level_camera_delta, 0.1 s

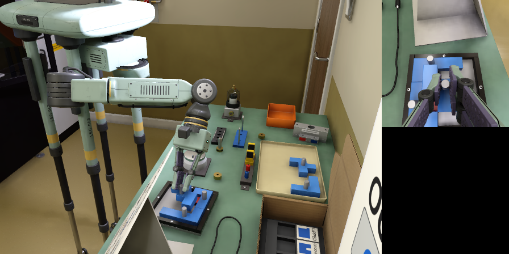R -29 515 671, -23 80 -56, -92 0 38, 12. Base. Camera 596, -1 46 89, 100 1 0

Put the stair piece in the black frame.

R501502499500500500488 B500500500
